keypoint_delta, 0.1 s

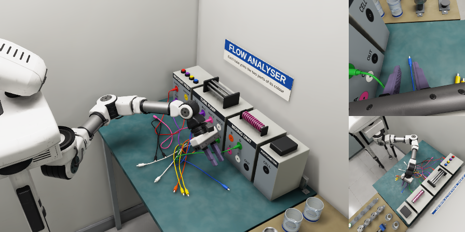R 163 920 984, 49 72 -50, -71 -1 -70, 26. Base. Camera 1028, 0 58 81, 100 0 0

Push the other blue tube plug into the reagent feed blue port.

R503518501497498491493498495 B500500500
